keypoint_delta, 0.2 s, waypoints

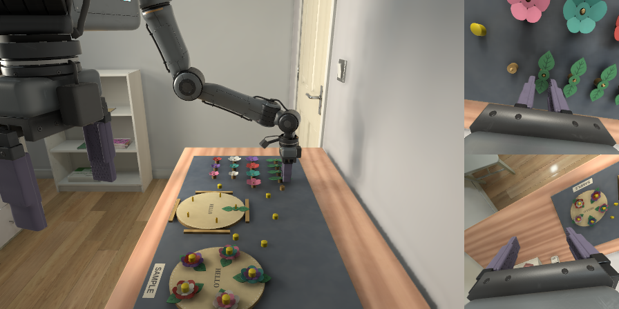R -175 157 297, 0 100 0, 30 0 96, 94. L 191 495 1027, 0 100 0, 4 0 100, 28. Base. Camera 530, 0 37 93, 100 1 0

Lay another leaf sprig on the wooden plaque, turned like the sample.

L500498500500501496500501504 B500500500
